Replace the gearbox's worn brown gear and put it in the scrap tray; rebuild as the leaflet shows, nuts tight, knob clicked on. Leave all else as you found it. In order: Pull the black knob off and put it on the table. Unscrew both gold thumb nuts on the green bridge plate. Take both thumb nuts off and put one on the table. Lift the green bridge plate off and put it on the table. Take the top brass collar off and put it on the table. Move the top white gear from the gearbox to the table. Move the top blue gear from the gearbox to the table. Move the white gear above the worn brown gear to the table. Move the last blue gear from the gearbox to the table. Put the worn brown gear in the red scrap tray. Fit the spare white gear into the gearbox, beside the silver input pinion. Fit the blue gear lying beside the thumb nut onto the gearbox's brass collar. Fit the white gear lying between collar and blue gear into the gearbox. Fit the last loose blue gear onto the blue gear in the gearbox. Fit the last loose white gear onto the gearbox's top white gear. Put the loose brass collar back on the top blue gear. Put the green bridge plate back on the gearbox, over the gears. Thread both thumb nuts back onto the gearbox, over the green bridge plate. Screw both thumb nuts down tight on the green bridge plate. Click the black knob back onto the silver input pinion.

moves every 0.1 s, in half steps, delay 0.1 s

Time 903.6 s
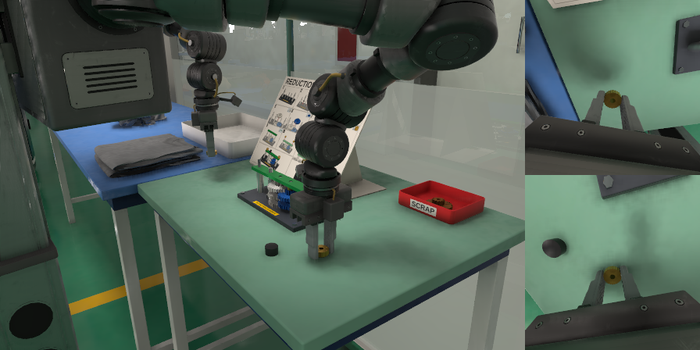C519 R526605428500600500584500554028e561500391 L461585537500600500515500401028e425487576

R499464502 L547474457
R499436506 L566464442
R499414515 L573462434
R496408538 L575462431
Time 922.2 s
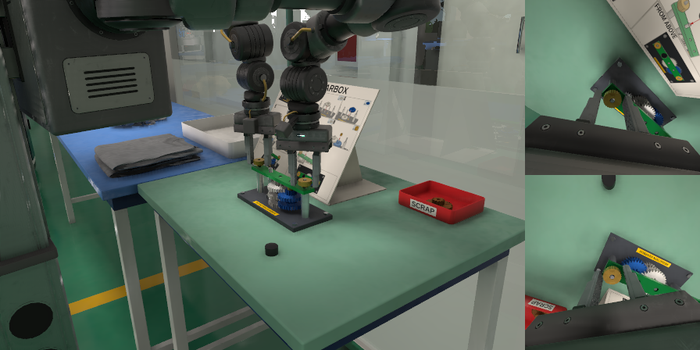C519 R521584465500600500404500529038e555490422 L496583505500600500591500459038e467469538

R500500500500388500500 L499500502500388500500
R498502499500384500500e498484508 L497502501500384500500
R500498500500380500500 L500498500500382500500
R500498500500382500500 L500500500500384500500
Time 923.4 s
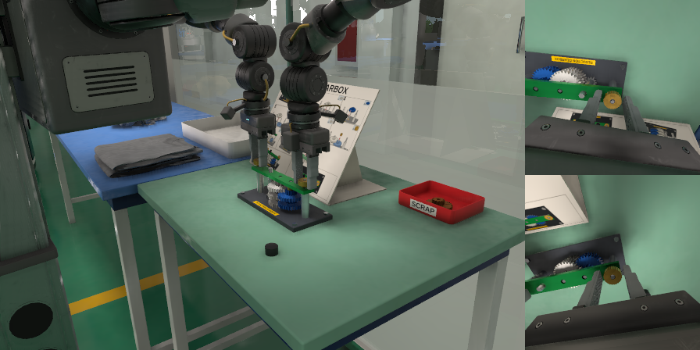C519 R522583466500600500562500422038e553480426 L496583505500600500448500586038e462485547

R498500499500382500500 L500500500500382500500
R500498500499384502500 L498500499500384500500e500500500
R500500500499384502500 L500500500502384501500e505492494
R501500498500382500500e501500498 L500498500502382501500e503498495
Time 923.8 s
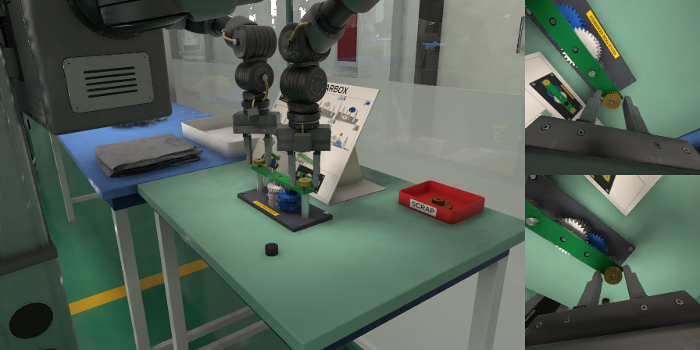C519 R521584466500600499600500496038e552477428 L496583506500600500401500516038e461489548

R500500500502382501500 L499500497500382500500e501498498
R500500500500382500500 L500502500500382500500
R500498500500384500500e501500498 L500500500498384499500e500496500
R498500499500384500500 L499500502498384499500e502496501
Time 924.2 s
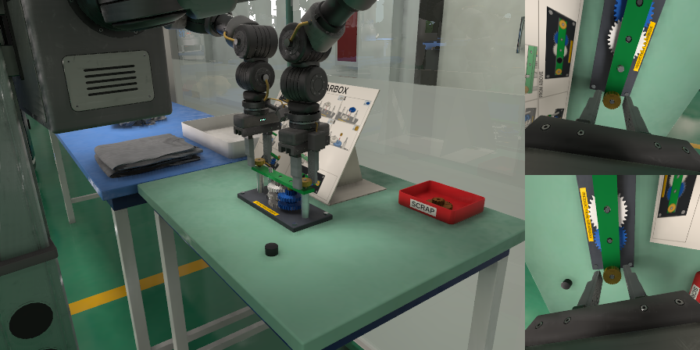C519 R522583465500600499568500574038e551475429 L496583505500600500423500436038e461489548

R500500500500382500500 L500498500500382500500
R500498500500390500462 L499500497499390502462e504500497
R500500500499430502500 L499500502500432500500
L499498502500474500500
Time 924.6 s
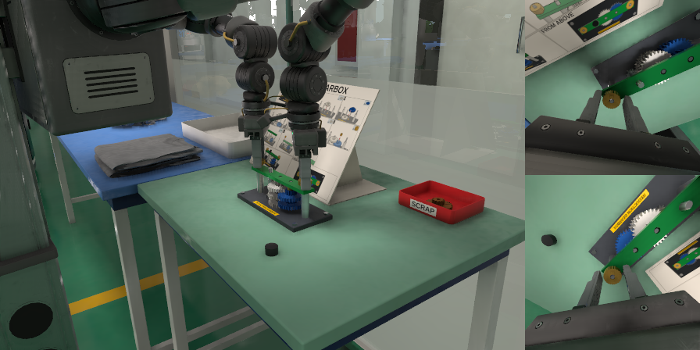C519 R522583465500600500494500600037e551474429 L496583505500600500493500400033e461489548

hold
R500500500
hold
R500500500500500500500
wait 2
R500500500500550500500 L498500499500550500500e505484496
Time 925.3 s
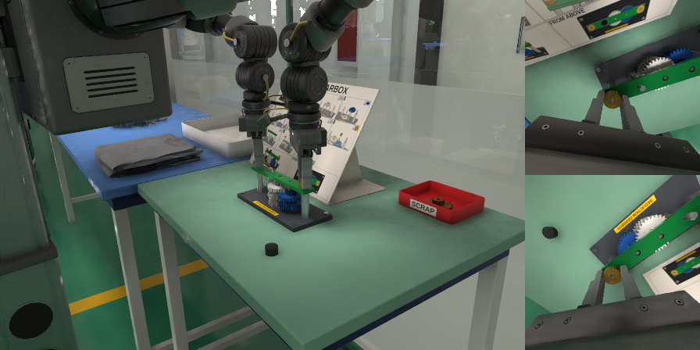C519 R522584465500600499489501599028e551474429 L496583506500600500498500400028e461488548

R500500500500600500500 L498500499500600500500
R500500500500618500500 L498500499500620500500
R500500500500620500500 L498500499500622500500e506472492
R500500500501622498500 L498500499500624500500
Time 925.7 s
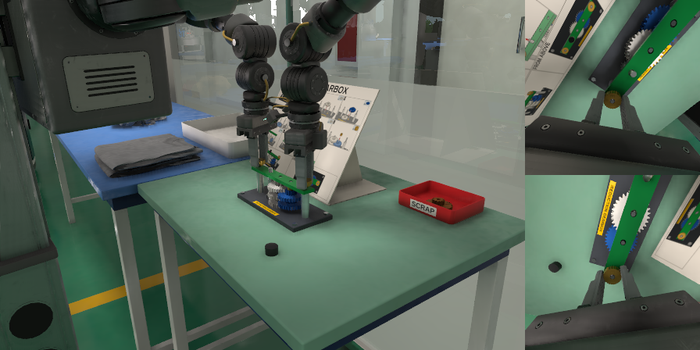C519 R522584465499600499554501584028e552477428 L496583506500600500436500423028e462485547

R500500500500622500500 L498500499500624500500
R500500500500622500500 L498500499500622500500e507474488
R500500500498622499500 L498500499500622500500
R500500500498622499500 L498500499500622500500
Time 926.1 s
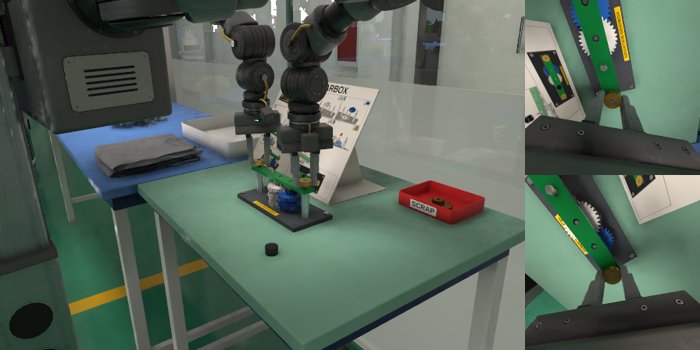C519 R522584465499600500599501510028e553481425 L496583506500600500400500503028e464479545

R500500500500622500500e502512496 L498500499500622500500e510472481
R500500500501622498500 L498500499500622500500
R500500500499620497500 L498500499500620500500
R500500500498622499500 L498500499500622500500e503496495
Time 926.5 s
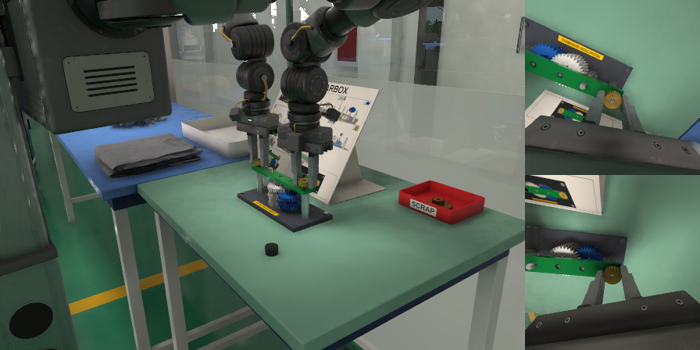C519 R522584465500600500571500429028e554484424 L496583506500600500439500579028e465473541

R500500500500622500500 L498500499500622500500
R500500500500622500500 L498500499500620500500e500502500
R500500500498620499500e501512498 L498500499500620500500e499504502
R500500500498620499500e498498504 L498500499500622500500e498504504
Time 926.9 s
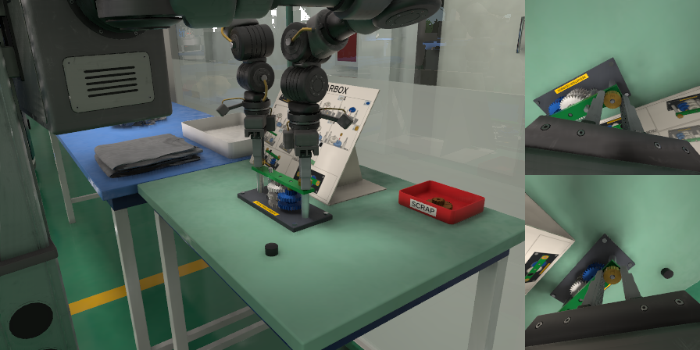C519 R522584465500600500489500401028e555489422 L496583506500600500524500597028e466472540

R500500500500622500500e498488508 L498500499500622500500
R500500500500622500500 L498500499500620500500e500500500
R500500500500620500500 L498500499500620500500
R500500500500622500500e498504499 L498500499500622500500e498502504
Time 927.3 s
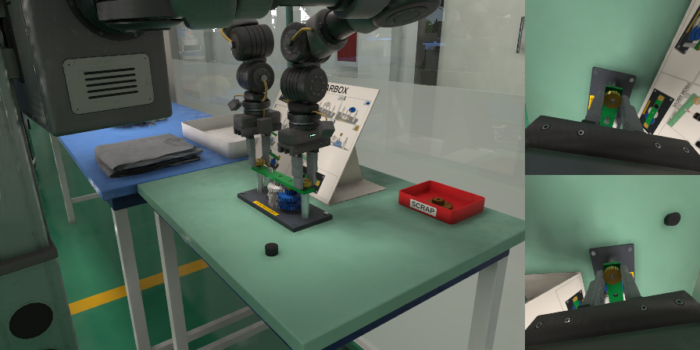C519 R522584465500600500416500446028e555488422 L496583506500600500591500543028e466472540

R500500500500622500500e498492508 L498500499500622500500
R500500500500622500500 L498500499498622499500
R500500500500614500510 L498500499500614500510
R500500500500572500500 L498500499500572500500
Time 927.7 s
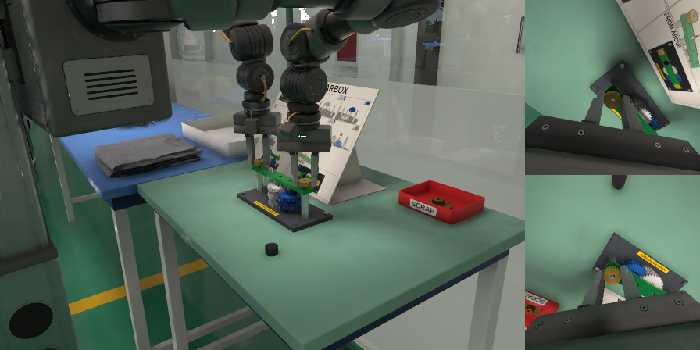C519 R522584465500600500405500532028e555489422 L496583506500600500590500456028e466470539

Re499498502
R500500500500504500500 L502500501500504500500
R499500502 L502500501
hold
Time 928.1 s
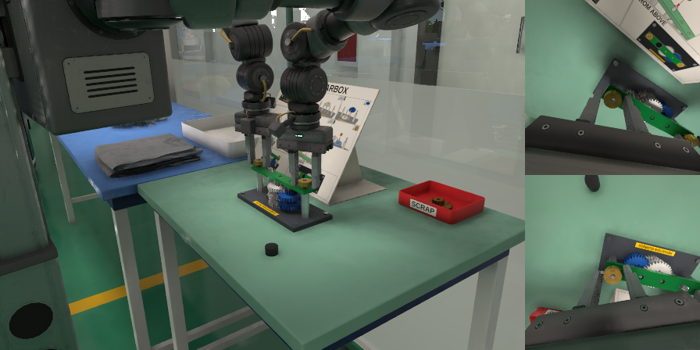C519 R522584465500600500414500551038e555489422 L496583505500600500578500438038e467469537

hold
hold
hold
R500500500500450500500 L500500500500450500500
R500500500500400500500 L500500500500400500500
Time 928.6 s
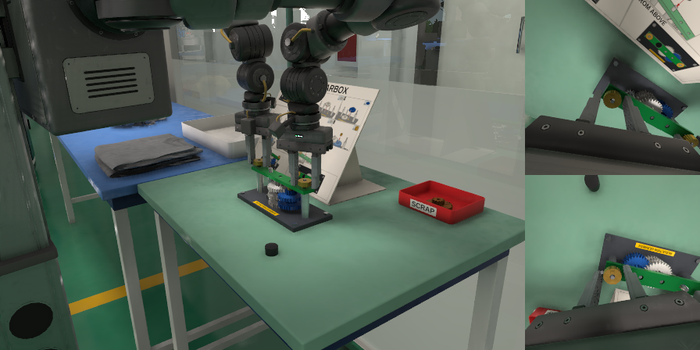C519 R522584465500600500414500551038e555489422 L496583505500600500578500438038e467469537

R500500500500380500500e497482505 L500500500500380500500
R498500499500380500500 L498500499500380500500
R498498499500380500500 L498500499500380500500
R500500500500380500500e495482509 L500500500501380498500
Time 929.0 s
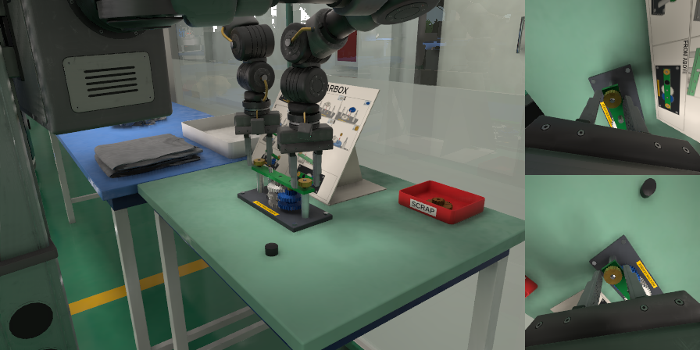C519 R522584465500600500403500474038e554487423 L496583505499600500599501513038e466474541

R500500500500378500500 L500500500500378500500
R500500500500380500500 L500500500500380500500
R500498500500380500500 L500500500500380500500e493520512
R500500500500380500500 L500500500500380500500
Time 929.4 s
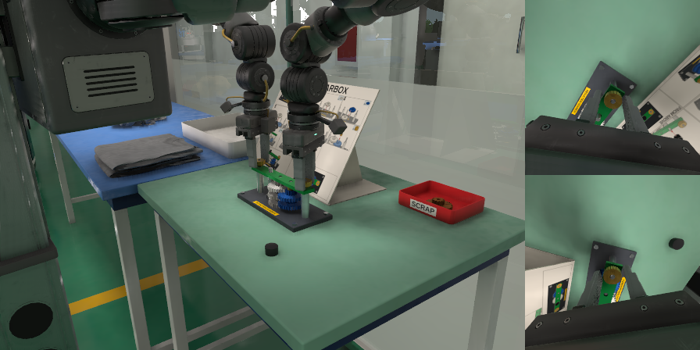C519 R522584465500600500460500408038e554483424 L496583505500600500552500585038e464480545

R500500500500380500500e495478509 L500500500500380500500
R501500498500380500500 L498502499500380500500
R500498500500378500500 L500500500502378501500
R497498501500378500500 L500500500502380501500
